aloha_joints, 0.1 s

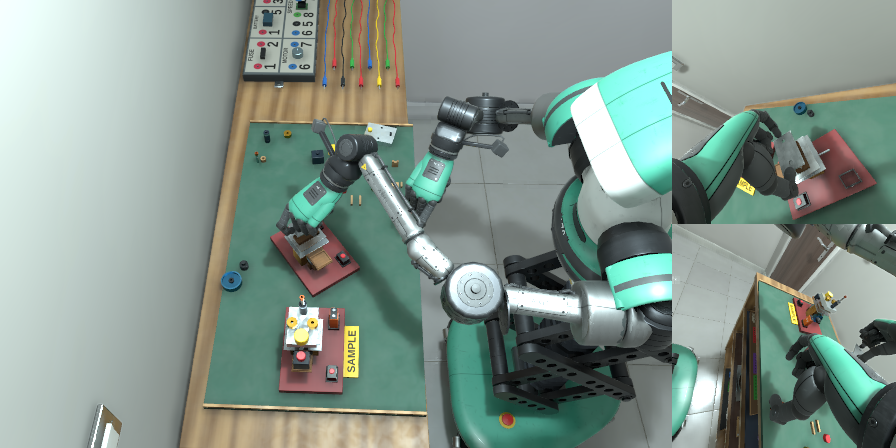R joints 47 38 -25 135 71 -97 6, 378 -80 126, -2 0 -100, 51 86 -1, 39, tips 15 10 115, 15 84 116, 6 43 75, -10 40 66, -21 39 60. L joints 96 -1 -72 59 40 -101 86, 640 -29 147, 3 -4 -100, -82 -57 0, 34, tips 15 -13 111, 15 -80 111, 6 -45 63, -10 -43 56, -22 -42 52. Torso joints 217. Base. Camera 559 662 1157, 2 -57 -82, -100 -2 0
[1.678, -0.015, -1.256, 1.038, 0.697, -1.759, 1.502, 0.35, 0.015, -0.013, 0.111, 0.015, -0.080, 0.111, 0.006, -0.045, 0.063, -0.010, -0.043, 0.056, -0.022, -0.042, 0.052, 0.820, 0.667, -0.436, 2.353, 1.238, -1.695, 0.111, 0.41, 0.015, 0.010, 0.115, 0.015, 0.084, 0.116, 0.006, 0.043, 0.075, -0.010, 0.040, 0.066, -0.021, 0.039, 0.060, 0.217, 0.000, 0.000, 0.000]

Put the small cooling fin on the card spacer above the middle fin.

[1.678, -0.020, -1.254, 1.025, 0.701, -1.758, 1.495, 0.20, 0.015, -0.023, 0.109, 0.017, -0.070, 0.109, 0.006, -0.045, 0.063, -0.010, -0.043, 0.056, -0.022, -0.042, 0.052, 0.820, 0.667, -0.436, 2.353, 1.238, -1.695, 0.111, 0.41, 0.015, 0.009, 0.115, 0.015, 0.084, 0.116, 0.006, 0.043, 0.074, -0.010, 0.041, 0.066, -0.021, 0.039, 0.060, 0.217, 0.000, 0.000, 0.000]
